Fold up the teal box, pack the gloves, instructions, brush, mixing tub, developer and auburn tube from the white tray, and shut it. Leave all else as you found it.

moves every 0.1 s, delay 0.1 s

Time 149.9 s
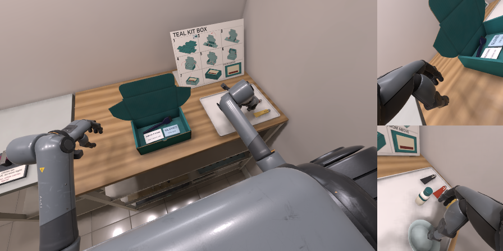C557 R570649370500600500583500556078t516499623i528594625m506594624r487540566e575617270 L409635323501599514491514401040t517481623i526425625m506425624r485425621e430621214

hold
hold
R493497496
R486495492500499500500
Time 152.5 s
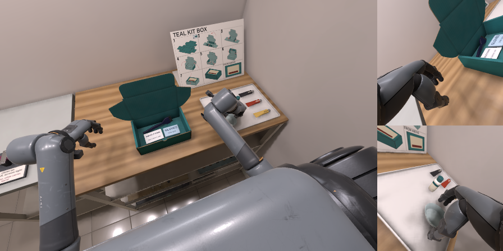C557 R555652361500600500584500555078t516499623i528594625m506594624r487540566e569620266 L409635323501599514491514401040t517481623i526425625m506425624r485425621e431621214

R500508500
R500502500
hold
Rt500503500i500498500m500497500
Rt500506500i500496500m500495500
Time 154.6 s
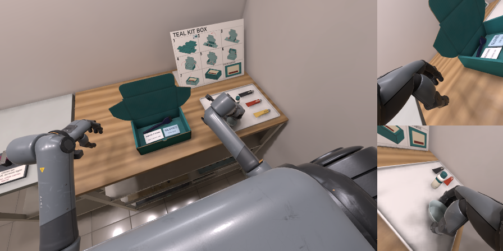C557 R555656361500600500583500556045t517516623i526579624m506577624r487540565e569620265 L409635323501599514491514401040t517481623i526425625m506425624r485425621e431621214

R500492500m500496500r500500497
R500487500
R500484500t500505500r500501498
R500481500
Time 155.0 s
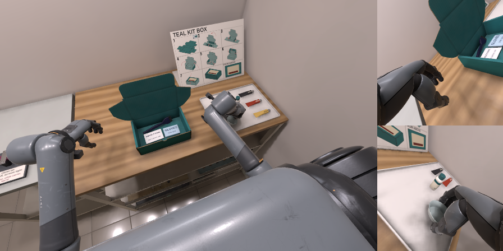C557 R555653361500600500583500556045t517515623i526578624m506576625r487540561e569620265 L409635323501599514491514401040t517481623i526425625m506425624r485425621e431621214

R500481500e503499506
R500488500
R500496500
hold
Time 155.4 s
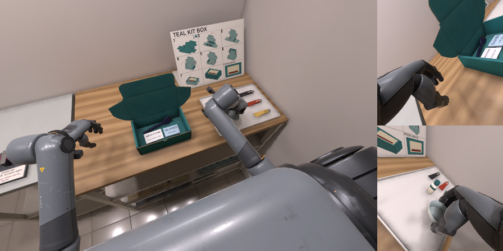C557 R555646361500600500583500556045t517515624i526578624m506576625r487541560e570620267 L409635323501599514491514401040t517481623i526425625m506425624r485425621e431621214

hold
R499494499500494500500
R499487499500487500500
R498484499500484500500
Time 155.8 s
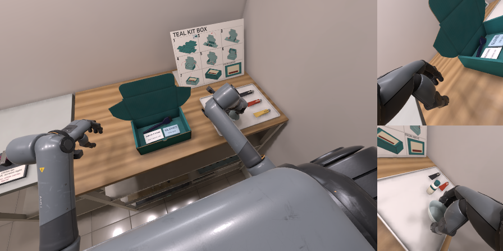C557 R554645361500600500581500559045t517515624i526578624m506576625r487541560e570619267 L409635323501599514491514401040t517481623i526425625m506425624r485425621e431621214

R497484499500483500500
R494486498500482500500
R491489498501482500500
R489492497501482500500
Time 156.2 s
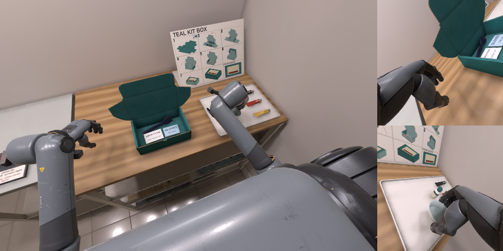C557 R552638361500600500563500577045t517515624i526578624m506576625r487541560e576618265 L409635323501599514491514401040t517481623i526425625m506425624r485425621e430621214

R487494496500482500500
R486496497500483500500e512494499
R484497497500482501500
R484498497500482501500t499505499m500497499r500500499
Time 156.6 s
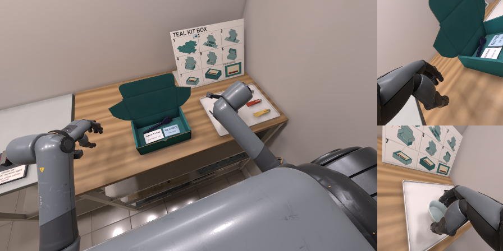C557 R547635360500600500540500592045t517515624i526578624m506576625r487541560e581616264 L409635323501599514491514401040t517481623i526425625m506425624r485425621e430621214

R483498496500482500500
R482498496500482500500
R482499496500483500500
R482499496500483500500
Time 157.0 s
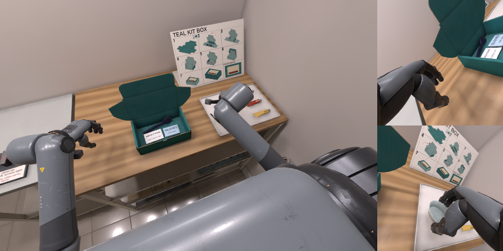C557 R539635358500600500513500599045t516516623i526577624m506576625r487541559e585614263 L409635323501599514491514401040t517481623i526425625m506425624r485425621e430621214

R482499496500482501500
R481499496500482501500
R481499496500482500500
R479499496501482500500
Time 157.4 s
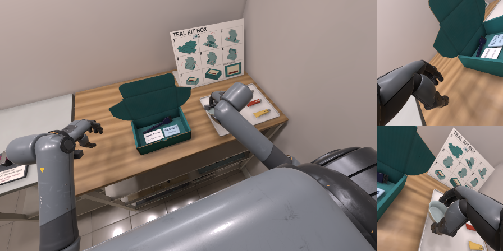C557 R531634356500600500486500599045t516516623i526577624m506576625r487541559e588612265 L409635323501599514491514401040t517481623i526425625m506425624r485425621e430621214

R477499495500482501500
R473500493500482501500
R468499492500482500500
R461499490500484500500
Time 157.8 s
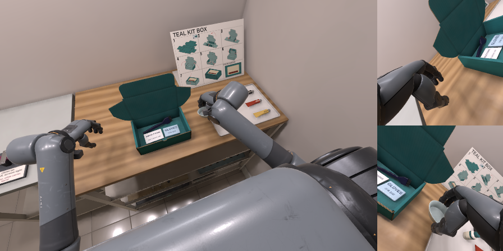C557 R521634354500600500459500591045t516516623i526577624m506576625r487541559e590610269 L409635323501599514491514401040t517481623i526425625m506425624r485425621e430621214

R455500489500488500500
R451500487500493501500
R450500485
R450500484500499500500t501505500
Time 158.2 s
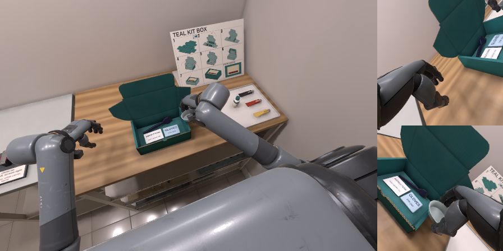C557 R501634350500600500443500582045t516516623i526577624m506576625r487541559e583612277 L409635323501599514491514401040t517481623i526425625m506425624r485425621e430621214

R450500485
R450500485
R450501485e466504512
R456505487
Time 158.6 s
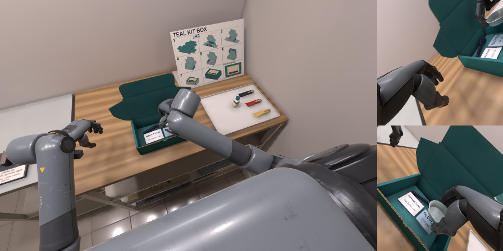C557 R479635343500600500442500582045t516515623i526577624m506576625r487541559e567616283 L409635323501599514491514401040t517481623i526425625m506425624r485425621e430621214

R464510489
R476518492
R486524496
R494529498
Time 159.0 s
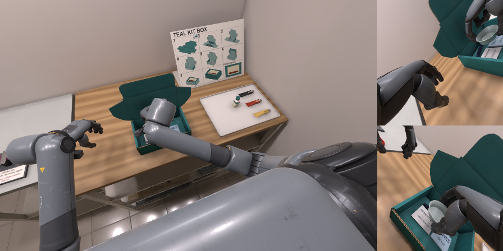C557 R464639339501600500443500582045t516515623i526577624m506576625r487541559e557617285 L410635323501599514491514401040t517481623i526425625m506425624r485425621e431621214

R499529499
R500525499
R500518500t501504500i500499500
R500510500t500501500m500499500
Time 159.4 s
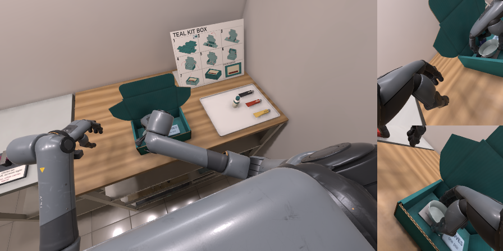C557 R462651338500600500443500582045t516515623i526577624m506576625r487541559e556618282 L409635323501599514491514401040t517481623i526425625m506425624r485425621e431621214

R501504500t500499500i500501500m500501500
Rt500499500m500502500
R500500500t500498500i500502500m500502500
Rt500498500i500503500m500503500
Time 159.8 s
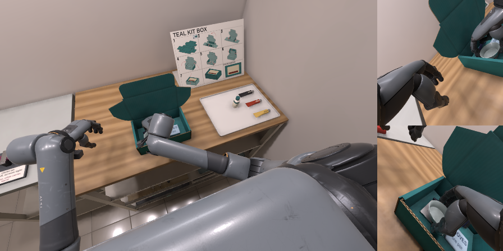C557 R462654338500600500442500582047t517514623i526578624m506578625r487541559e557618282 L409635323501599514491514401040t517481623i526425625m506425624r485425621e431621214

Rt500495500i501506500m500507500r500500501
Rt500490500i501511500m500511500r500499504
Rm500510500r500499505
Rr500499505
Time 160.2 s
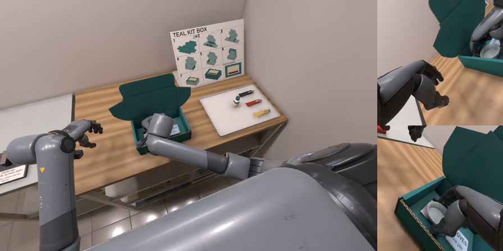C557 R462654338500600500442500582059t517509624i527585625m506585625r487541561e557618282 L409635323501599514491514401040t517481623i526425625m506425624r485425621e431621214

Rr500500504
hold
hold
hold
